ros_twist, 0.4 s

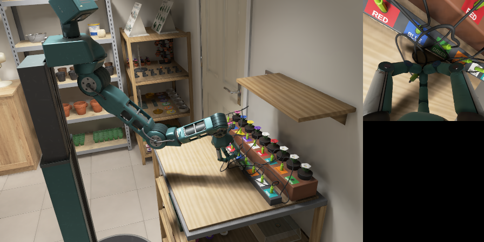R 607 -145 68, 33 -7 -94, -1 -100 7, 3, tips 0 -13 136, 8 5 137, -6 4 137. Base. Camera 115 -1185 808, 23 87 -43, 96 -28 -5

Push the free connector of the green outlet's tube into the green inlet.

twist: {linear: {x: -0.003, y: -0.012, z: 0.012}, angular: {x: -0.02, y: -0.02, z: 0.00}}
gripper: {position: 0.000}
thumb: {thumb_x: 0.000, thumb_y: 0.000, thumb_z: 0.000}
index: {index_x: 0.000, index_y: 0.000, index_z: 0.000}
middle: {middle_x: 0.000, middle_y: 0.000, middle_z: 0.000}
cmd_vel: {linear: {x: 0.000, y: 0.000}, angular: {z: 0.000}}
